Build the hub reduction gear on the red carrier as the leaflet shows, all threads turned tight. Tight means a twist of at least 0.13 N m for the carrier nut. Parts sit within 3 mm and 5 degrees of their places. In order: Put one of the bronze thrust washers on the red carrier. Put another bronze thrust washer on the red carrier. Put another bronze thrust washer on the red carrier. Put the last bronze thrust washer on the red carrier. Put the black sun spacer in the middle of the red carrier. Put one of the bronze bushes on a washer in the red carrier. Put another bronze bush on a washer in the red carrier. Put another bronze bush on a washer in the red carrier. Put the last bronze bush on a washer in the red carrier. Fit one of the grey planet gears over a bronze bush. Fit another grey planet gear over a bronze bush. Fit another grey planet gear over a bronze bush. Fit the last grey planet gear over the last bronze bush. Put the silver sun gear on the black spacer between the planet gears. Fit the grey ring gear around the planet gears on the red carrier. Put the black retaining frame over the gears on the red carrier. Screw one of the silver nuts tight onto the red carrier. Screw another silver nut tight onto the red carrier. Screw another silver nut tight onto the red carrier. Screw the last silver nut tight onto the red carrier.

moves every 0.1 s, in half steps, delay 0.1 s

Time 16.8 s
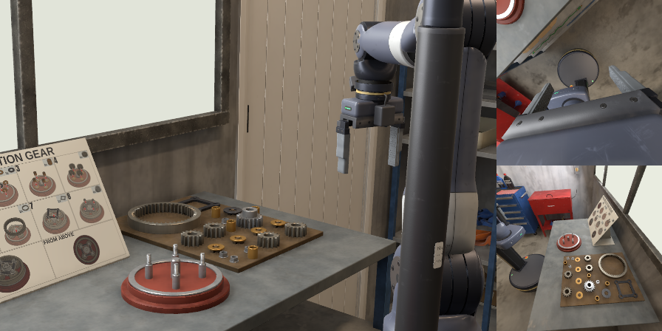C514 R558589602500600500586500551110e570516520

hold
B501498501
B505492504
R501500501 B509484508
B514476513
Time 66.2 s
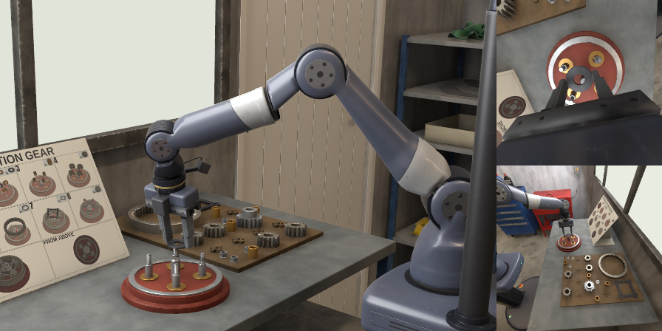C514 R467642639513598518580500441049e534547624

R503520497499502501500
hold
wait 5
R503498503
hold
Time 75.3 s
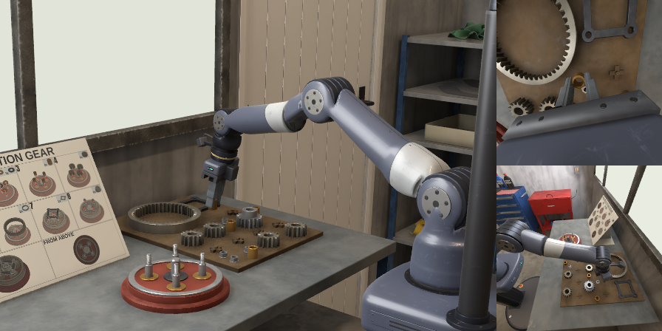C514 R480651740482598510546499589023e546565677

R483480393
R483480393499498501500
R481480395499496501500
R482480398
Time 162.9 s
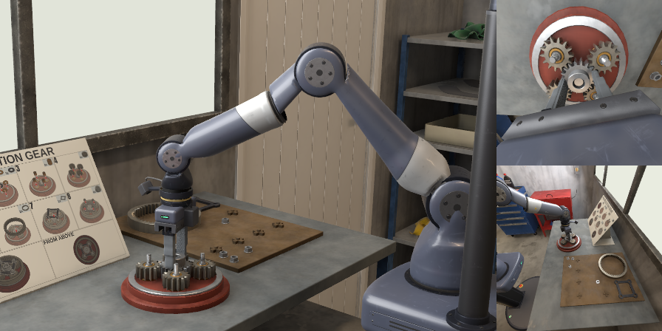C514 R466650637500600500532500595049e537545628

R517446520498482496500
R528454541498468490500
R540474566498452485500
R549496587499440480500
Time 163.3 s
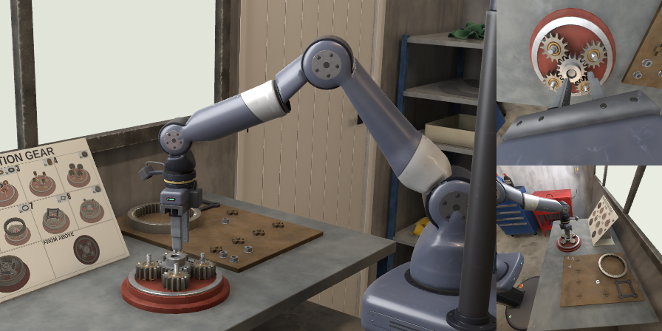C514 R470640644505600500514500599034e540542632

R548508596500438479500
R542508600505442480500
R537504603508444483500
R533504604508446483500
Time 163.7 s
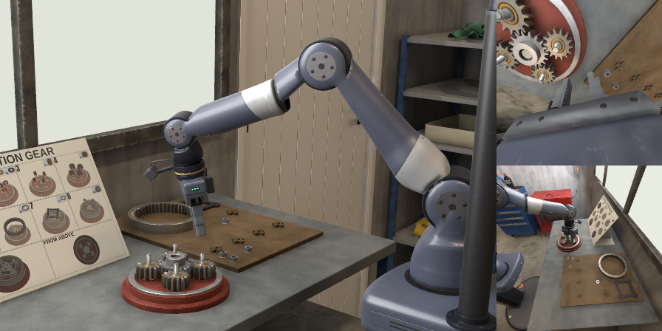C514 R480642665520598506469500595034e539545640

R526504606509448484500
R517506607509448487500
R510504608511450488500
R505504609512452489500
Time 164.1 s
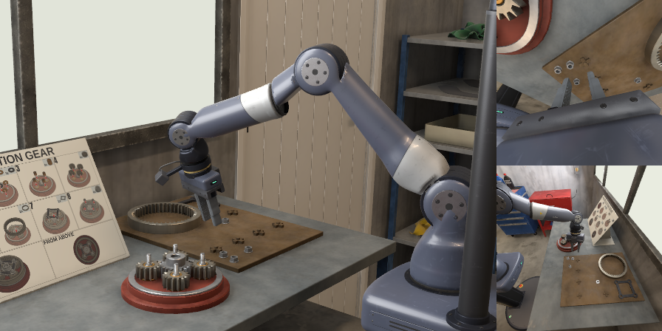C514 R484643688525594521435501576034e538550648

R499504609514450491500
R492504608515450492500
R483502609517452493500
R476502608517452493500
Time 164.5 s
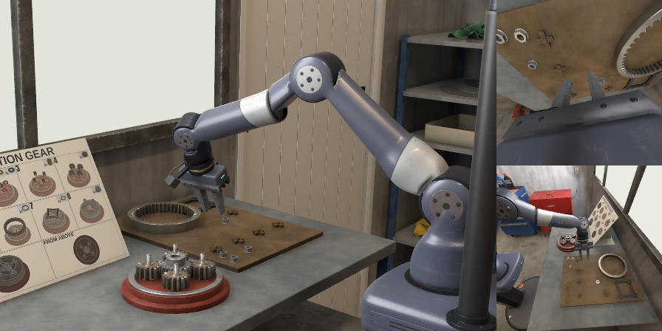C514 R483644713521590539412501547034e537556655

R469502604517450496500
R463504598517450499500
R464508586516456501500
R467512567513464501500
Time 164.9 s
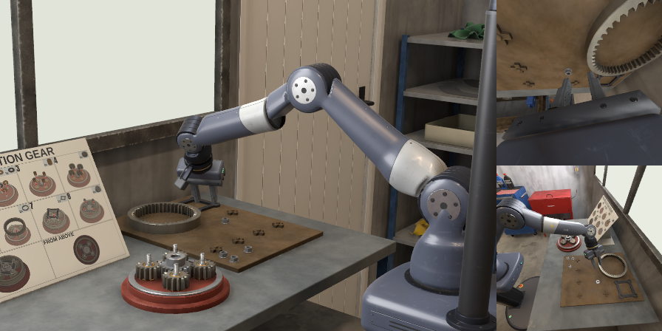C514 R476646735507584554401501512034e536563663

R477520538507478501500
R489526512504492501500
R499516501
R500502500
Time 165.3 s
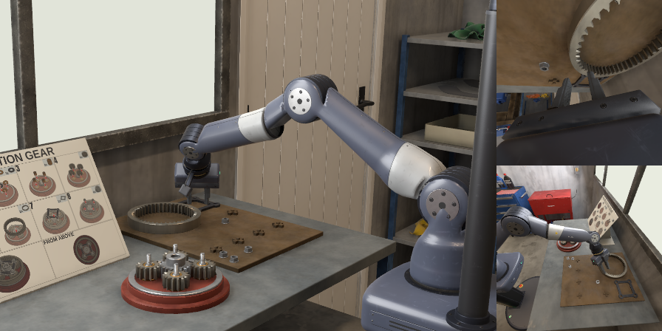C514 R472651742500581559400501498034e535567665

R501498499
hold
hold
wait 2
R501514499
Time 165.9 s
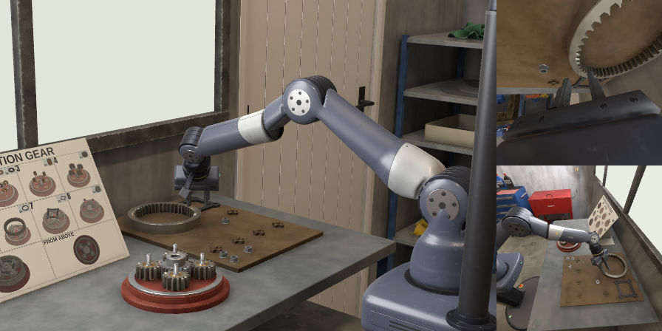C514 R471651742499581559400501498034e535567665

R501530499499502501500
R501540499
R501540499
R501530499
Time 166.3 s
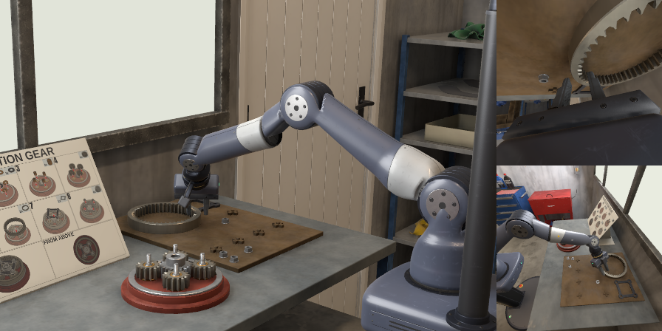C514 R471659742500581558400500499034e533571666

R503518500
R503508500
hold
hold
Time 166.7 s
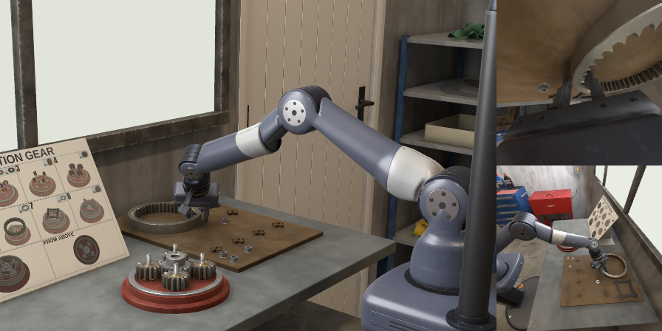C514 R471661742500581558400500499034e533573667

R501498499500500500467
hold
hold
hold
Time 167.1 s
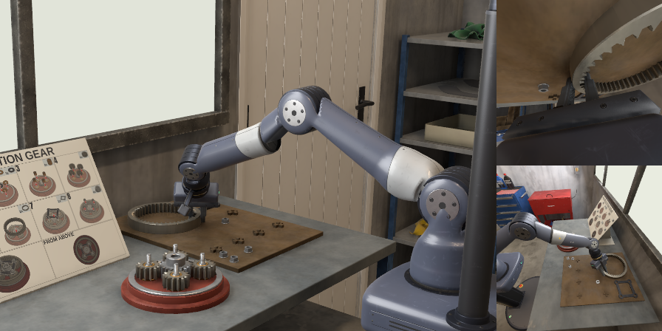C514 R471661742500581558400500499020e533573667

hold
R503498500
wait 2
R510490501500498497500
R520482502500498492500
R532466507501496484500
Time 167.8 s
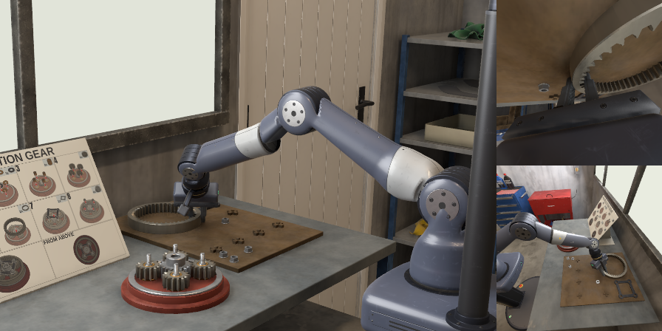C514 R472661742502581558400502500020e533573667

R539450511502492477500
R542440519504490471500
R541438526505486470500
R533436532505482470500
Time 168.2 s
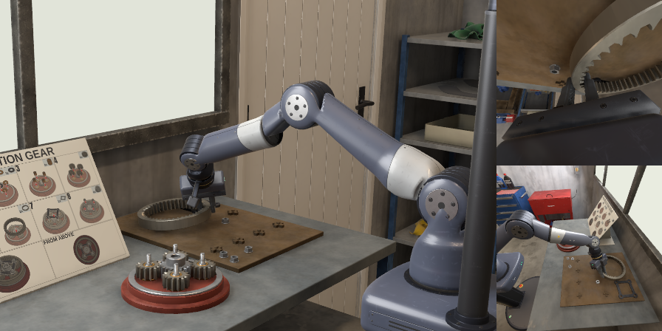C514 R480653745513580559402521493020e535569667

R525440535507478471500
R515446537508476473500
R511450539507474474500
R502452540509474475500
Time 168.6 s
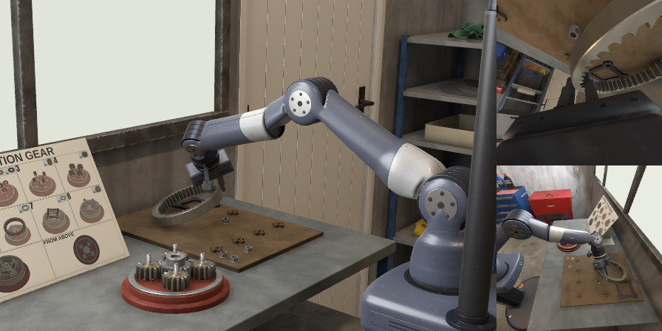C514 R485642753520573565413544478019e537569669

R495452539512472478500
R488452535513470477500
R485452532513470477500
R477456525516470479500
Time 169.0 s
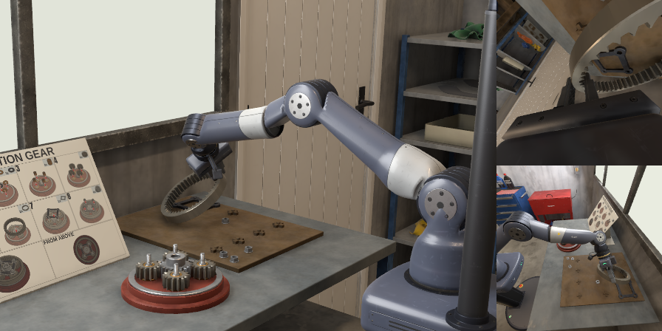C514 R483633762519563575431563464019e536570670

R472456523519468479500
R468458515519468479500
R465458506520470478500
R461460495523470477500
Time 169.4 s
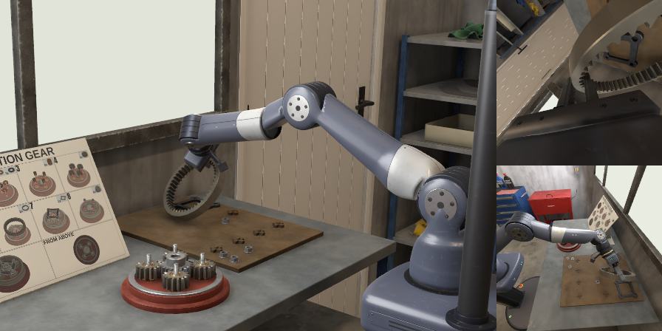C514 R476626767510548587455580461019e535571668

R460462485526472477500
R460464472528476477500
R461462463531480477500
R468446464523488483500
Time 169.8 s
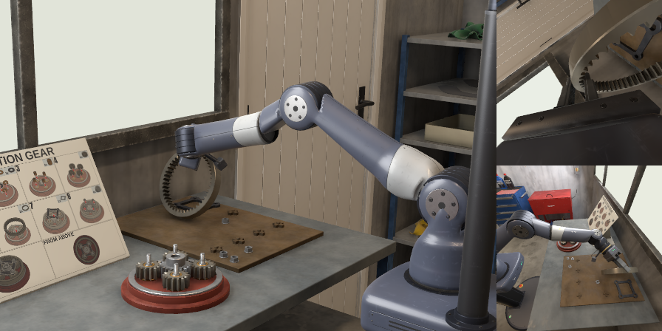C514 R467620763499527596479594474019e532570664

R481422473515494489500
R493398483510498495500
R501394487
R501410463
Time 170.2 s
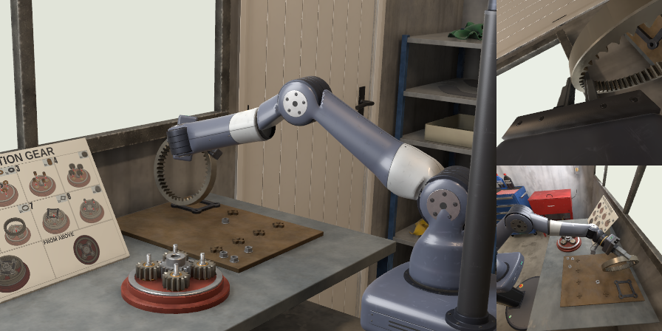C514 R463604758497517598489598482019e534563660

R499434432502502504500
R496466408
R496482405
R498494439
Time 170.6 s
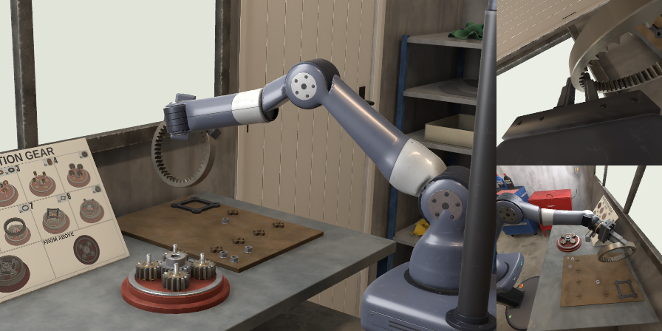C514 R462594743498517598488598482019e536554650

hold
hold
hold
R502492453
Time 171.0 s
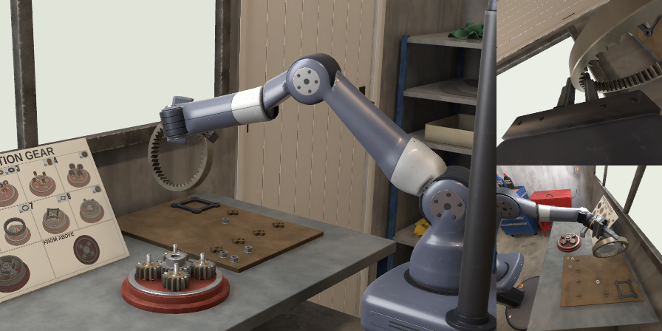C514 R462594738498517599488598483019e535554649

R498490409501502501500
R495490388
R497490393
R496492397
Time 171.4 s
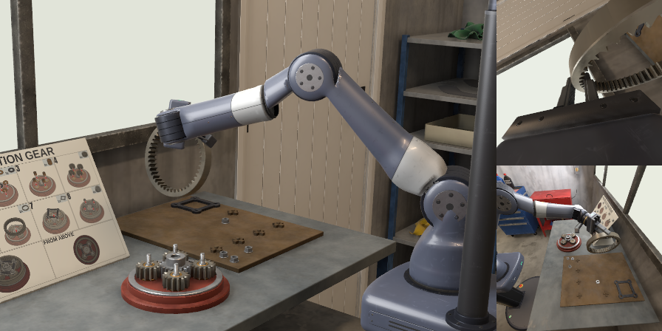C514 R461594720499517599488598483019e536549638

R496492397501502501500
R497494395
R497492395501502501500
R499492397
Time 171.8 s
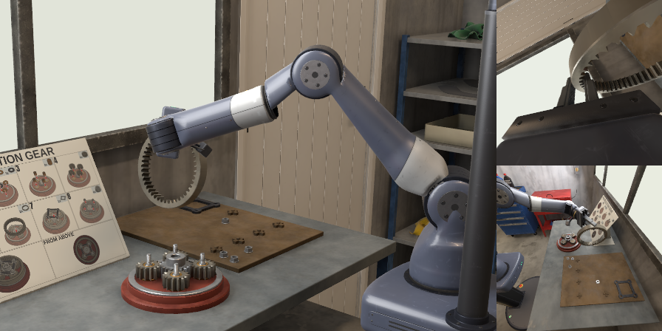C514 R459594698500517599488598483019e535547628

R497492395
R497492395501502501500
R497492398
R497494395
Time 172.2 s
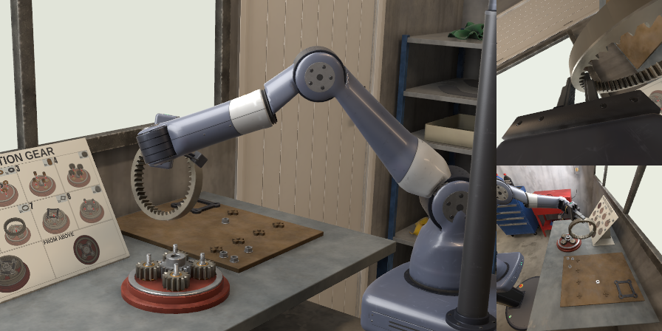C514 R458593675501517599487598484019e534548617

R499492397501502501500
R497494395
R497494395
R499494397
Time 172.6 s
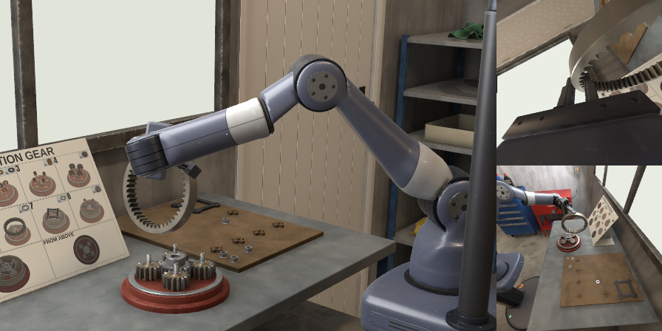C514 R456593652502517599487598484019e532551606

R499496400501502501500
R498512407
R498534421
R500554452
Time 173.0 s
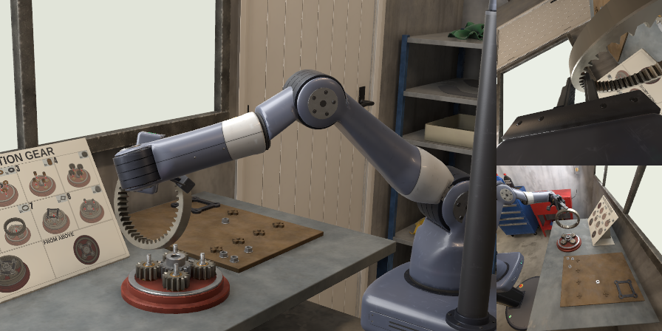C514 R455596631503517599487598484019e529559596

R503558484
R506544500
R506526500
R504508498
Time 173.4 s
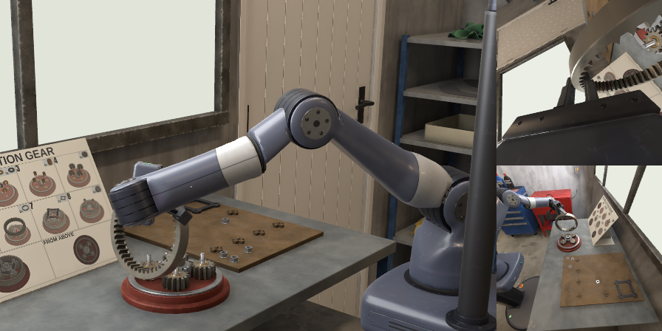C514 R455608627503516599487598485019e527565594

hold
hold
hold
hold
R499498501500506500500
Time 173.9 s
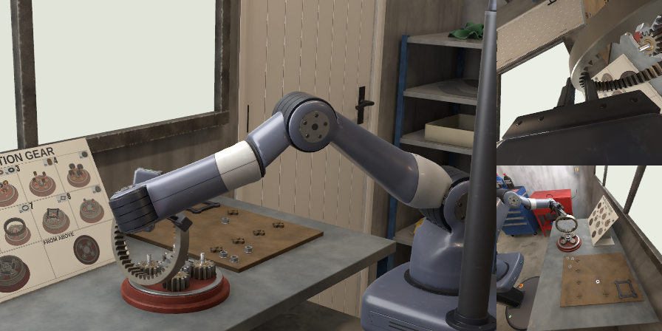C514 R455609627503516599487598484019e527565594

R496504504500510500500
R496508507499510501500
R502506507499506504500
R507502507497502506500
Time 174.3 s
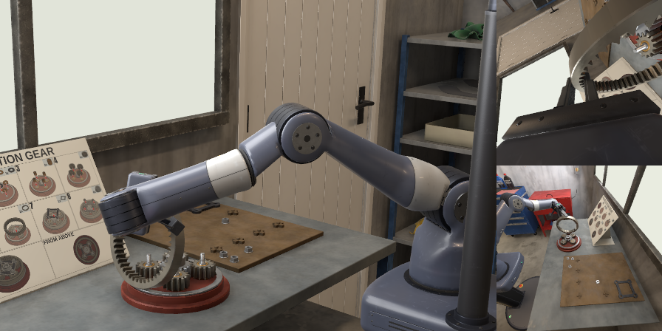C514 R454612629510518598485598484019e523571594

R513500509495500506500
R521500519488500511500
R528504528481500515500
R537510536476500521500
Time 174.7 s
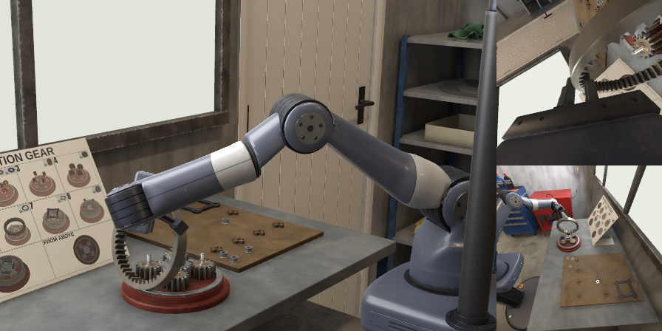C514 R457614633507527596478594475019e527563597

R545516543472500526500
R545522543470500527500
R542526540470502527500
R534524533474502523500
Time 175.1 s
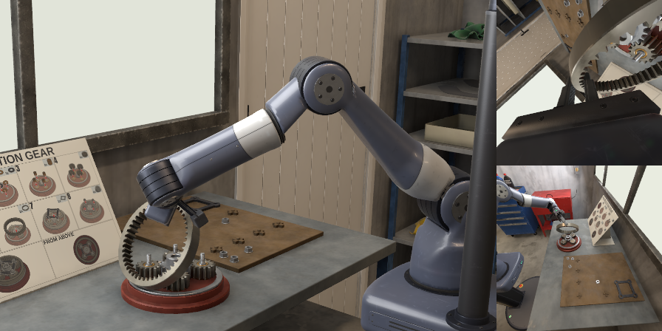C514 R466620642499549587459580455019e536547605

R528520525478500518500
R527520521481500518500
R524520519483500517500
R519522517483500517500
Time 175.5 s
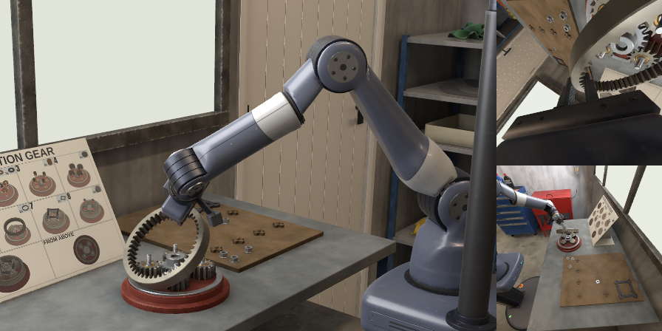C514 R471627647492561579449565444019e542540611

R518522516481500515500
R518522513484500515500
R516522512484500515500
R515524511484500515500
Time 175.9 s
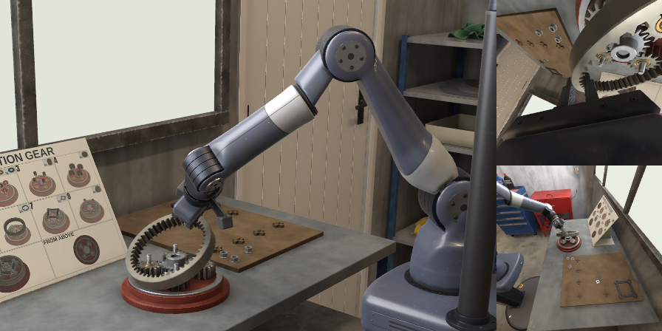C514 R475633651484570570442550436019e546536615

R512524508484500515500
R512524508485500514500
R510522507485500514500
R507516504489502509500
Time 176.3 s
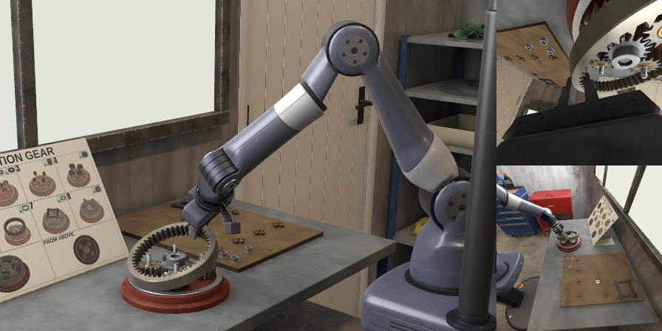C514 R477640653476576560437535431019e548534619

R506508503495500506500
R503502500497500503500
hold
hold
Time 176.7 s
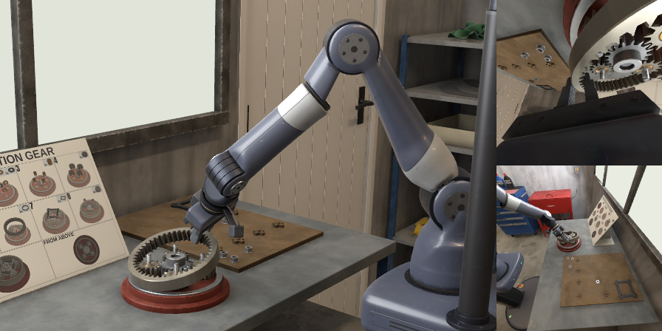C514 R477642653473577558436531429019e549534619

hold
hold
R504502501497500503500
R504510504493500507500
R506514505491500510500
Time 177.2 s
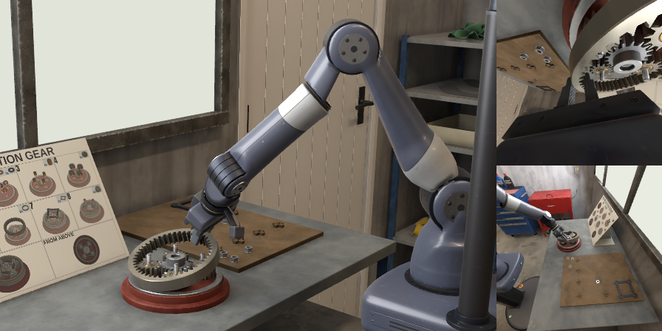C514 R477644654471578555436527428019e549534620

R506516505491502510500
R506516503491502510500
R506518503488502511500
R504516501489502509500
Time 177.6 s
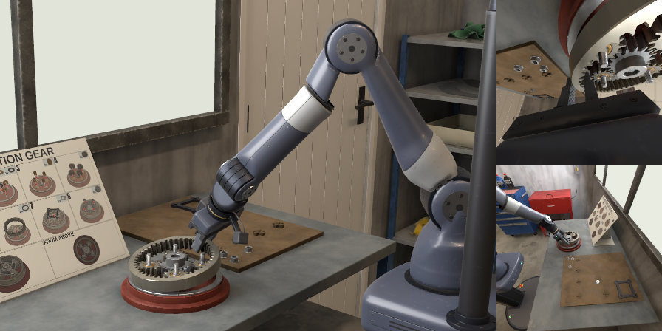C514 R478649655465580548434515426019e548534623

R504514501492502509500
R503510500493502507500
R503508500493502507500
R503508500495500506500
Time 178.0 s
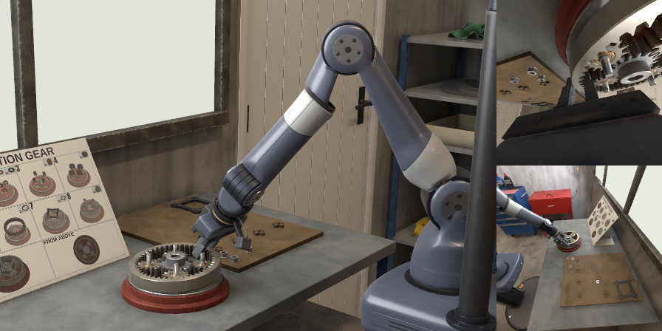C514 R478653655460581543433507426019e548535625

R503508500495500506500
R504506498495502506500
R504504498496502504500
hold
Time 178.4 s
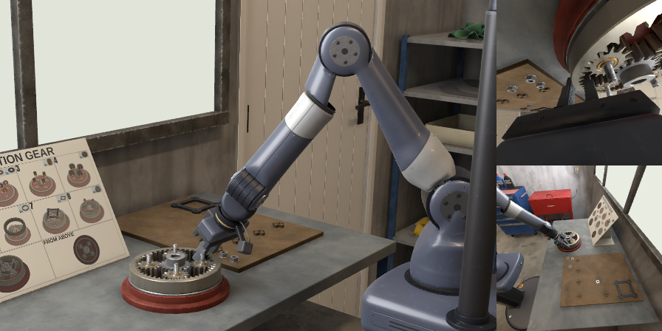C514 R478656655457581540433501426019e547536626

R503496500500500500500
R503494500
hold
R503498500500500500510
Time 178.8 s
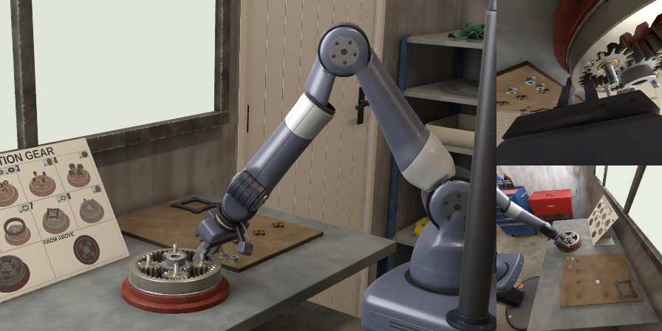C514 R478656655457581539433500426019e547536626

R503498500500500500506
hold
hold
hold
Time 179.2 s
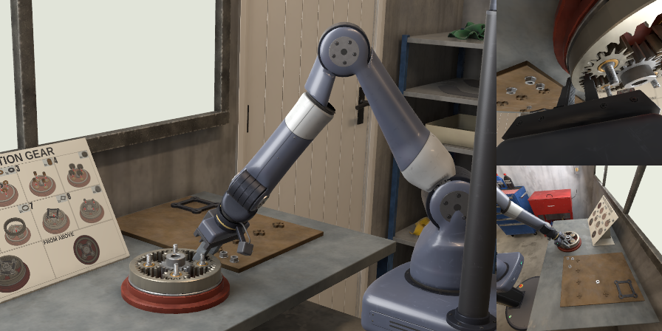C514 R478656655457581539433500426025e547536626

hold
hold
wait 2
R503476503
R505454507500504500540
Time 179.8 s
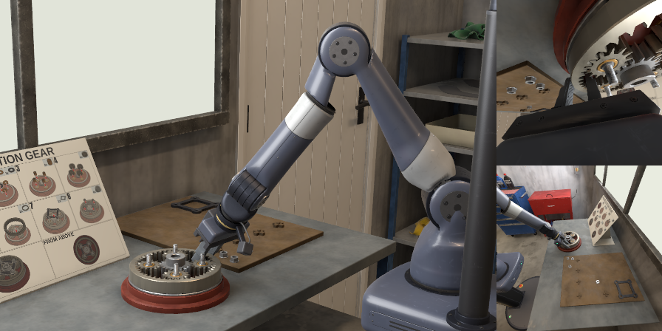C514 R479655655457581539433501426025e548535626

R516436525500516503540
R528434547500532503540
R548454572500550500540
R564482587500564500540
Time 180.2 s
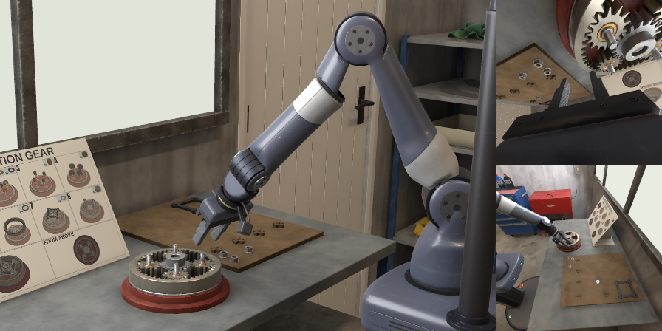C514 R483642662464581547421500439050e556529627

R576496586500572500540
R584500580503576500540
R589504569503576500534
R592506556501576499500
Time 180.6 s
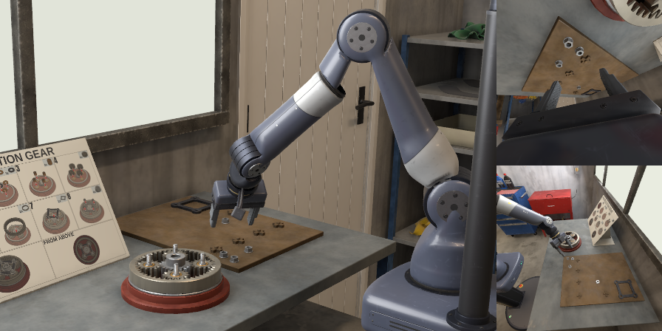C514 R499642680493580559401500488086e556530633

R592504542501576499500
R588504531503576500500
R584504517501576499500
R580504504501576499500
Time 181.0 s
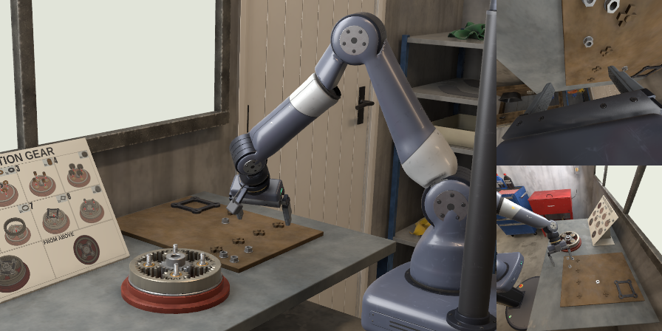C514 R518643688527580554410500544107e554533638

R572504492501576499500
R563504484501576499500
R552502474500576497500
R541502467500576497500
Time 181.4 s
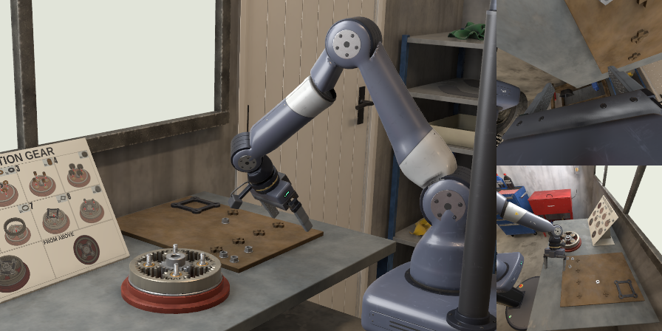C514 R533644686553579531450500586107e553535644

R526504462499576499500
R515504460500574500500
R500504457501576499500
R488502457499576499500
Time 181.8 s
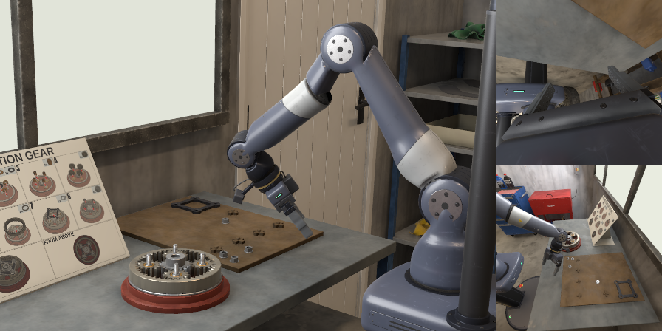C514 R538645677562579497506500600107e551539650

R474504460499574499500
R463504464499574499500
R449504470499574499500
R436502478499576501500
